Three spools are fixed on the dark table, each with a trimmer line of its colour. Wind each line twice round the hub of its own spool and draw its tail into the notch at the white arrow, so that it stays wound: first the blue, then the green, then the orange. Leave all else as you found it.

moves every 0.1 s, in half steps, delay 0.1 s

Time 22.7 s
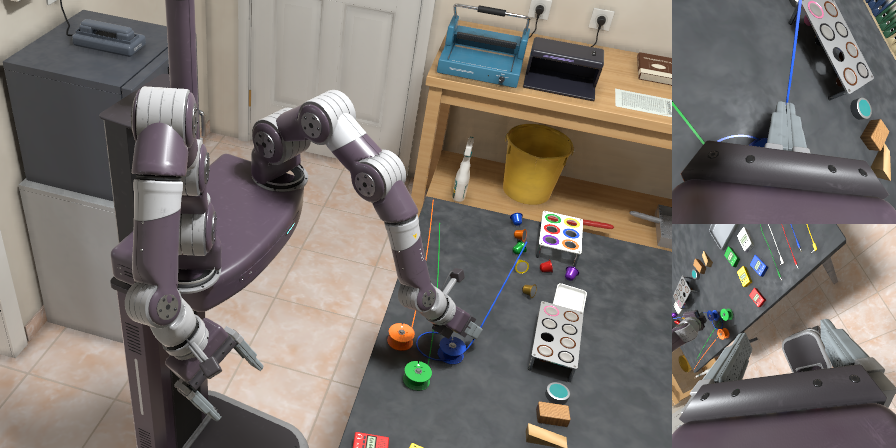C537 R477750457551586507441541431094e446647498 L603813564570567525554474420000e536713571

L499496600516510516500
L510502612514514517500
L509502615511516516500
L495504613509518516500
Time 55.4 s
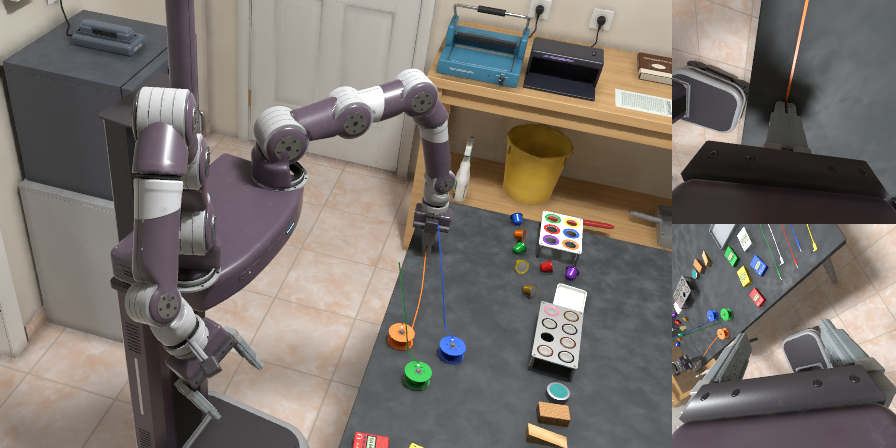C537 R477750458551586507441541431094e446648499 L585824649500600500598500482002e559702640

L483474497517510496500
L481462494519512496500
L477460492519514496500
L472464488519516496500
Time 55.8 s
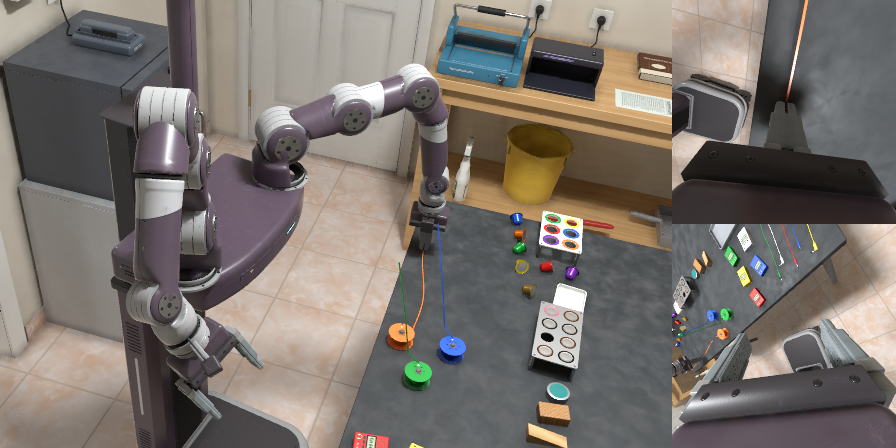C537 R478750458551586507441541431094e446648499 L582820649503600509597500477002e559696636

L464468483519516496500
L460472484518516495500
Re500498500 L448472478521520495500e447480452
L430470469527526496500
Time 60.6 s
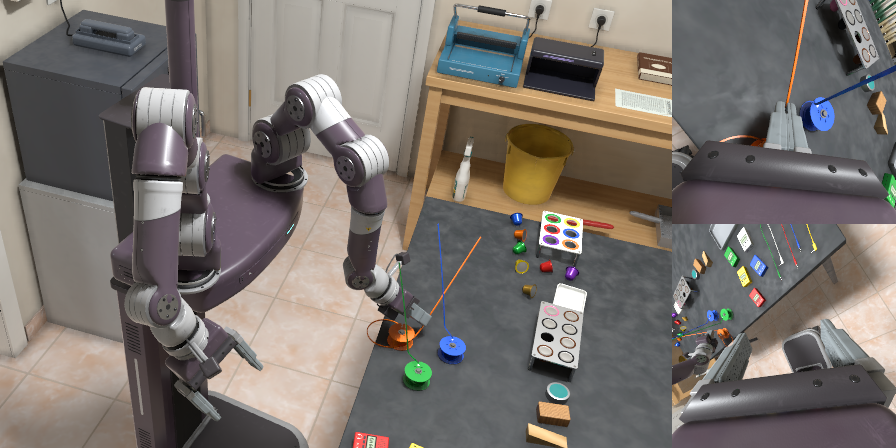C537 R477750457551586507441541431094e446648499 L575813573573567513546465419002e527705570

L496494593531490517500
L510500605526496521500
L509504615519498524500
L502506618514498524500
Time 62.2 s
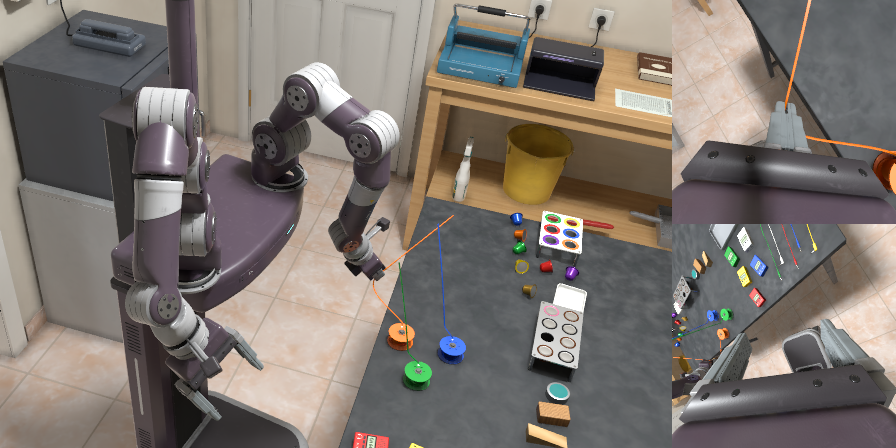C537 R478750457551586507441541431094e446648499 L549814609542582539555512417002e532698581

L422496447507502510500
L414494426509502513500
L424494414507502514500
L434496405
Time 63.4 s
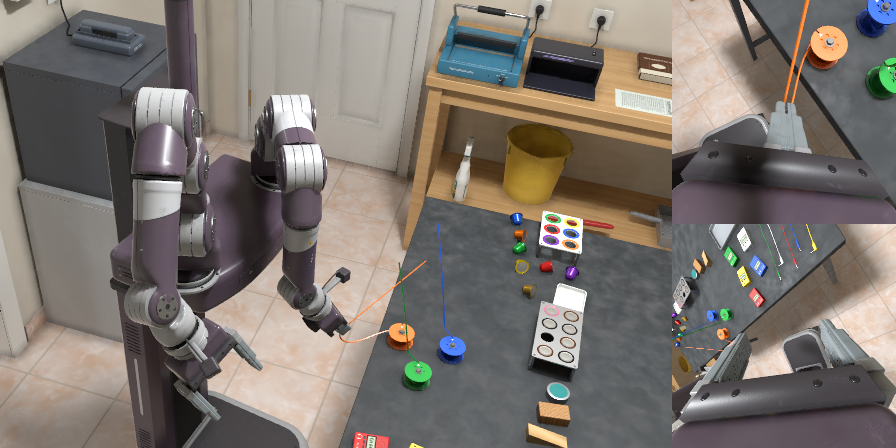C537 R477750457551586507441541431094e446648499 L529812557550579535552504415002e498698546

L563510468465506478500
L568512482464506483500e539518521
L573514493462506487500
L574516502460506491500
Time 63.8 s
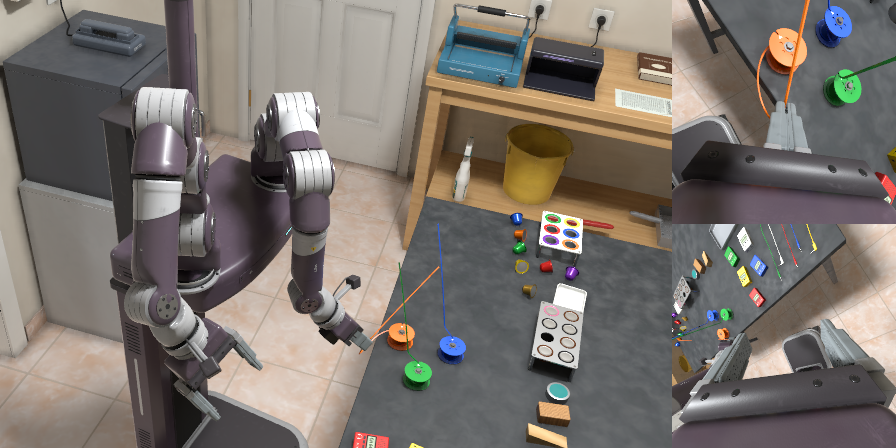C537 R477750457551586507441541431094e446648499 L542815550563576516548478415002e503702549

L575514506459506494500
L577510505463506496500
L580506503468506496500
L581500512479504495500
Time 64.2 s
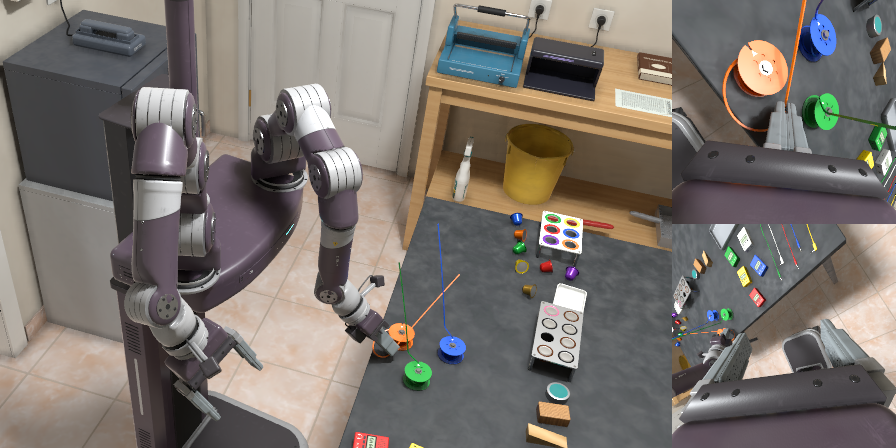C537 R477750457551586507441541431094e446648499 L558818550566575493543454422002e516706559

L578496529
L569494547501498497500
L559494564508496497500
L541492576516494499500
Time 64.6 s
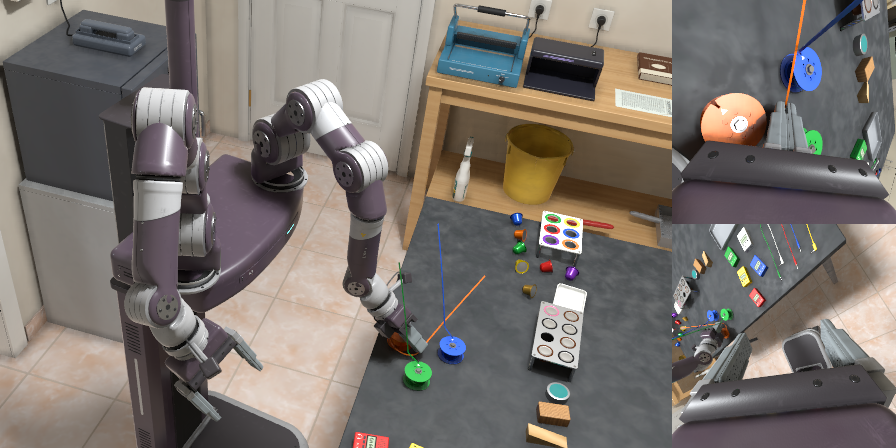C537 R477750457551586507441541431094e446648499 L574818554568572487541448426002e528708569

L522492587523492501500
L498494592526492502500
L476494592527492503500
L455494582525496505500
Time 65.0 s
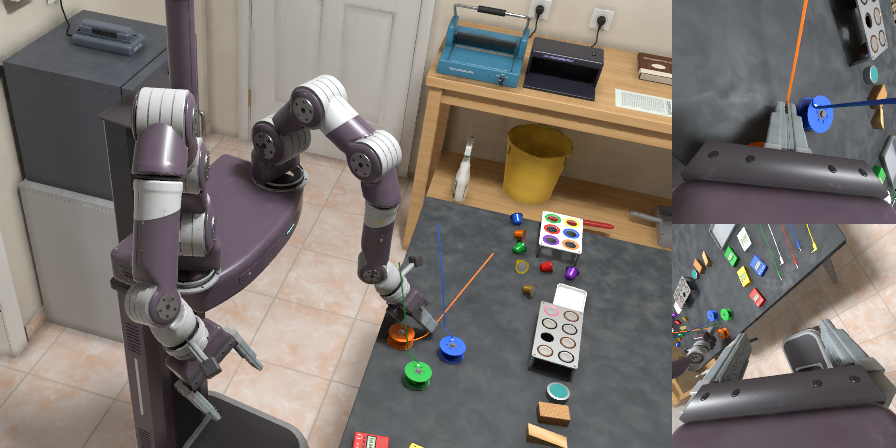C537 R477750457551586507441541431094e446648499 L579817571567574500545459421002e534705576

L437494568523500506500
L423484536517504503500
L416472505513506501500e442476469
L423470480510506500500e430474459
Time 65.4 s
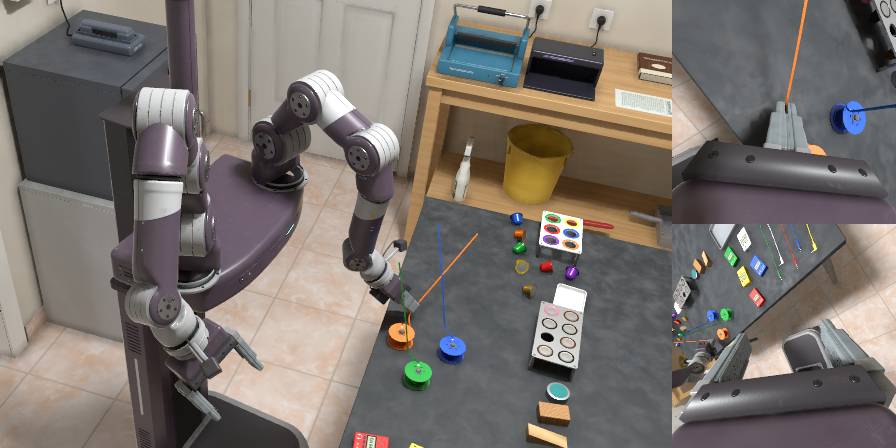C537 R478750457551586507441541431094e446648499 L568815584565575511546472415002e531702576

Re498500501 L442470465510506500500
L476470458506508501500
L508470458503508501500
L533474463500506500500
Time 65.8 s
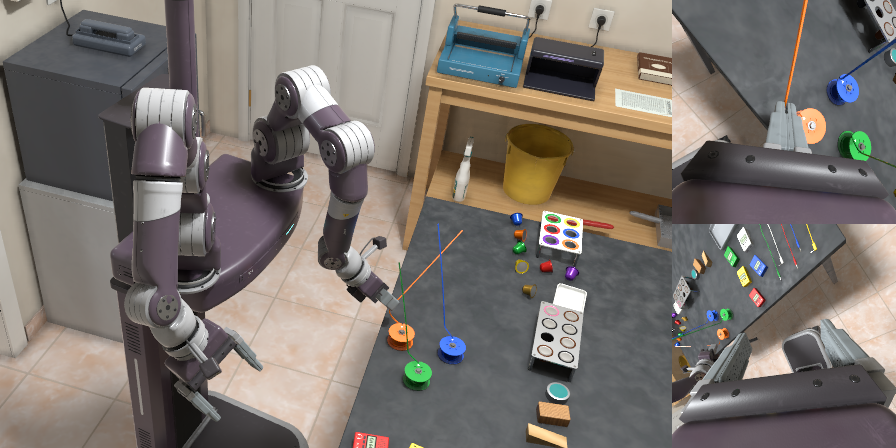C537 R477750457551586507441541431094e446648499 L557808577566574512541477412002e519697568

L546482468
L542492469497502499500
L528500463
L512508455497500499500
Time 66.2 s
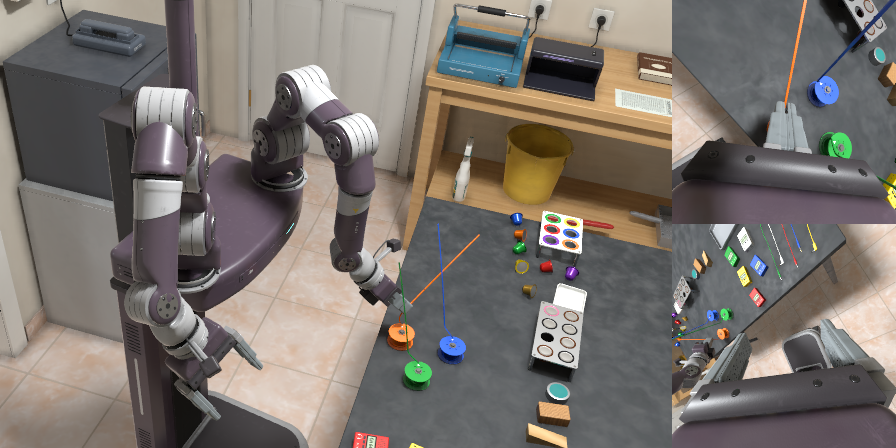C537 R477750458551586507441541431094e446648499 L564805570566574510539478411002e521693569

L505510451
L503504462
L503496476
hold
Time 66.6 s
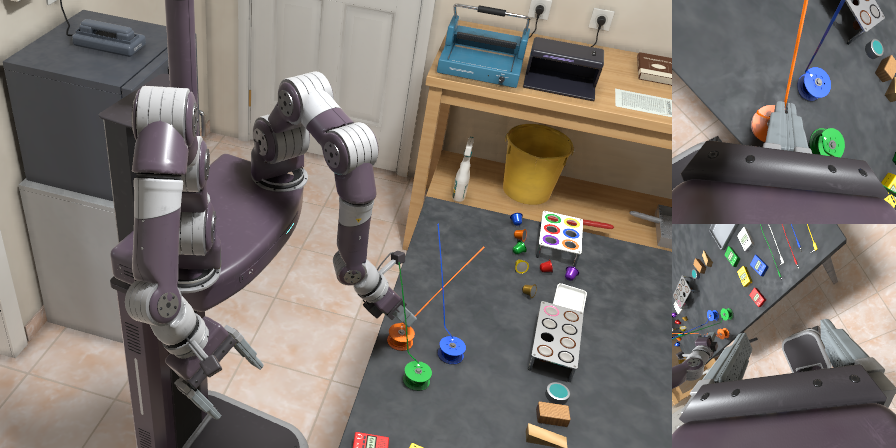C537 R477750458551586507441541431094e446648499 L565807563566574511539478411002e521696564

hold
L492488520
L484482540497500499518
L485488535
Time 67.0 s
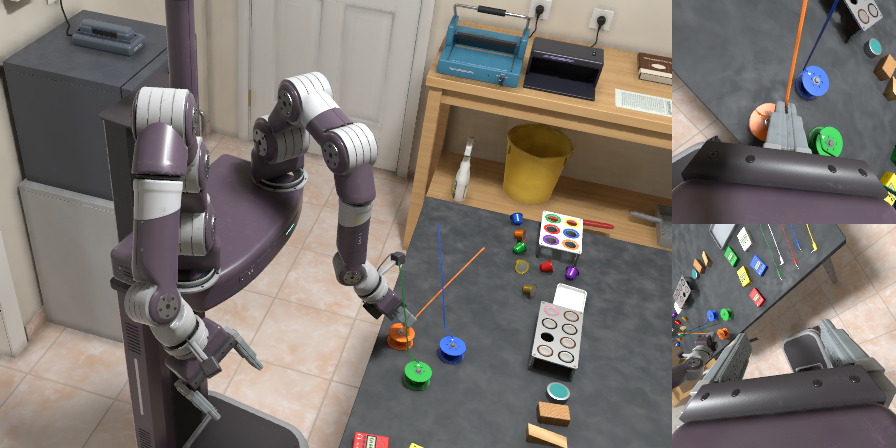C537 R477750457551586507441541431094e446648499 L565807563566574510539478411002e520695565

L493496517
hold
L495496503500500500507
L470472502507498503500
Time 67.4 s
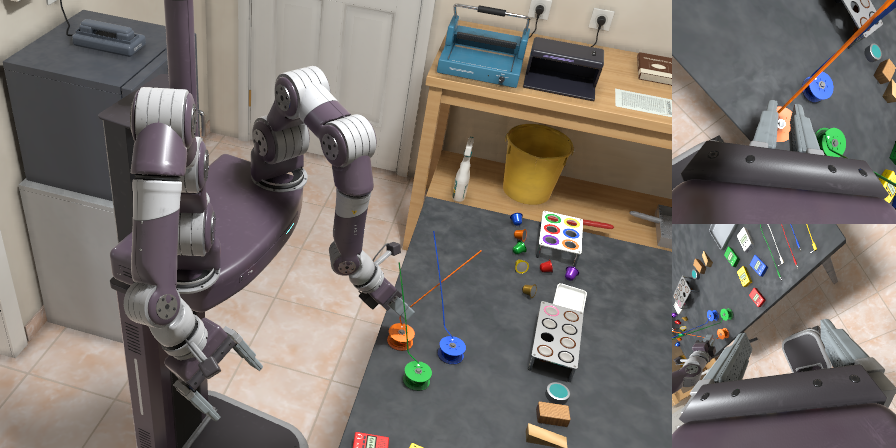C537 R477750457551586507441541431094e446648499 L563805567566574510539477411020e520693567

L440446501513494505507
L421432499516494506500
L417430499516494506506
L418432501516492506500
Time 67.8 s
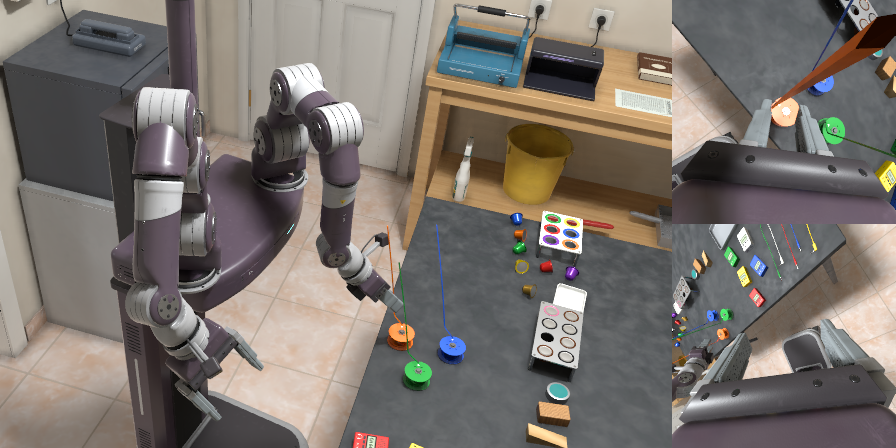C537 R478750457551586507441541431094e446648499 L553795567564575517542484410034e511684565

L417434504515492507506
L417436507515492507500
L415436508516494506505
L414438509517494507500
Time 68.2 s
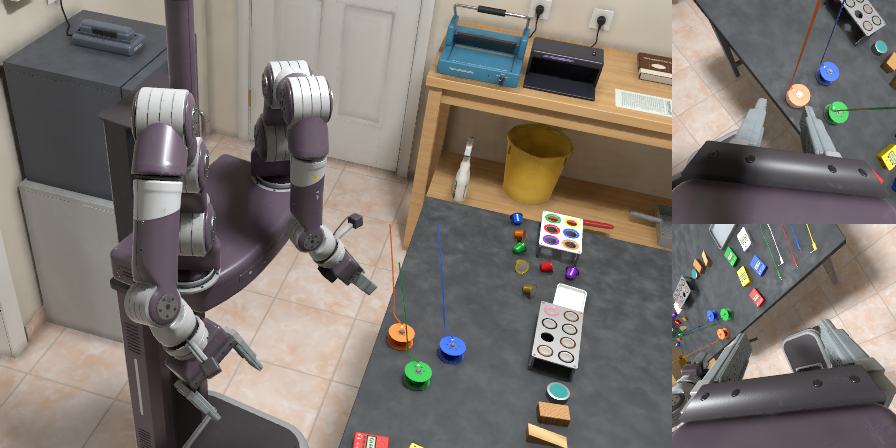C537 R477750457551586507441541431094e446648499 L535781567560575527546495411046e497670565

L418442508515492507500
L447464508511494505500
L480488506
hold
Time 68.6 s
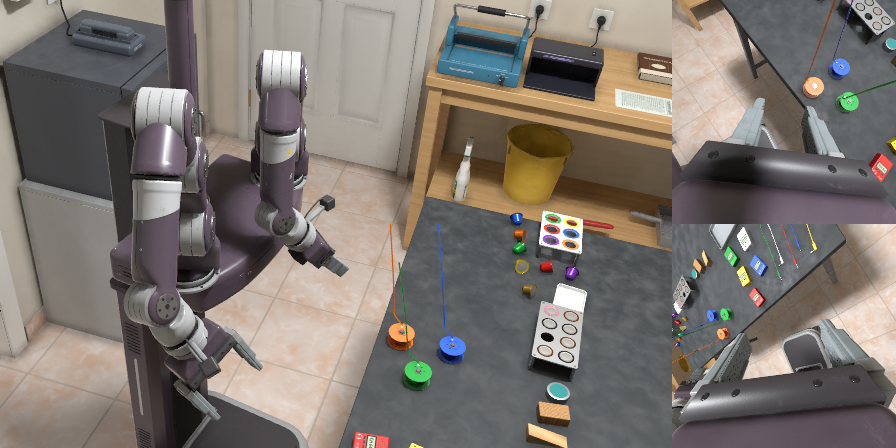C537 R477750457551586507441541431094e446648499 L520770568557574535549504413051e486662569

hold
hold
hold
hold
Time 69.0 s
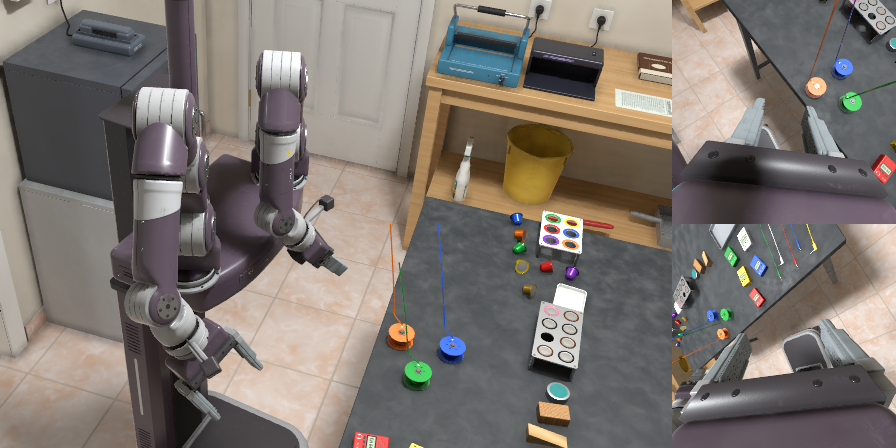C537 R477750457551586507441541431094e446648499 L520770568556574537549506413051e486662568

hold
hold
hold
hold
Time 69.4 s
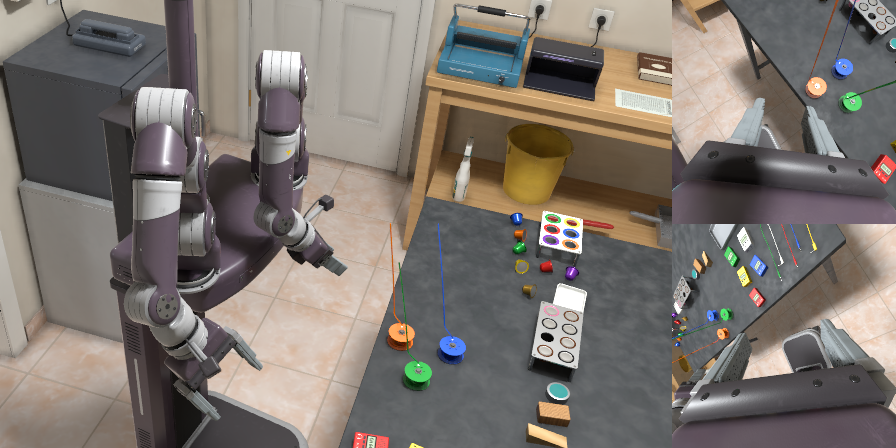C537 R477750457551586507441541431094e446648499 L520770568556574537549506413051e486662568

hold
hold
hold
hold
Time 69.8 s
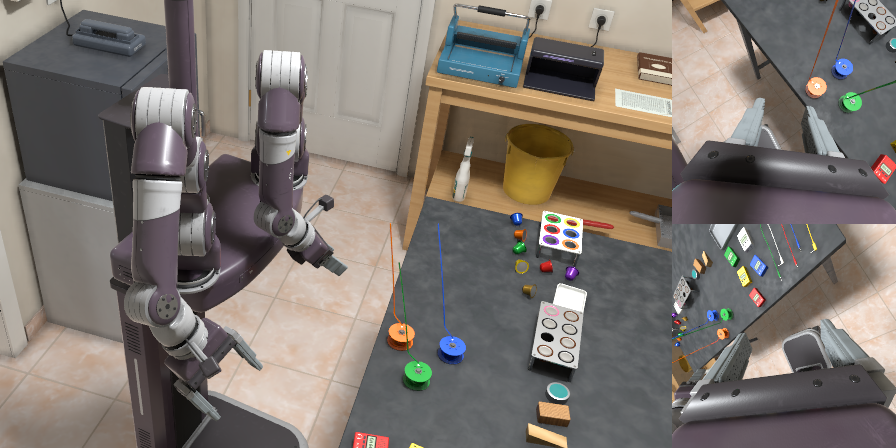C537 R477750457551586507441541431094e446648499 L520770568556574537549506413051e486662568

done
